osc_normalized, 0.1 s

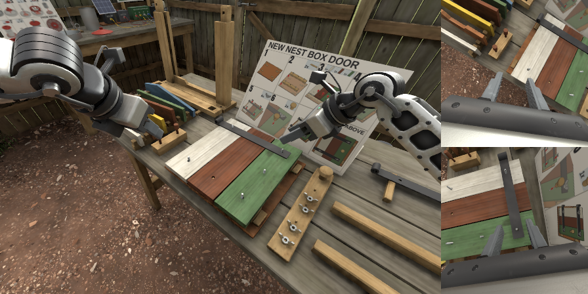R 555 -81 115, 28 54 -80, 88 -48 -1, 44. L 419 248 177, 52 -8 -85, -17 -99 -1, 46. Base. Head 12 42. Camera 122 18 433, 73 16 -67, 21 -98 0

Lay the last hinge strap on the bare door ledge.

[-0.070, -0.130, 0.003, -0.003, -0.004, -0.004, 0.19, 0.000, 0.000, 0.000, 0.000, 0.000, 0.000, 0.16, 0.000, 0.000, 0.000, 0.000, 0.000]
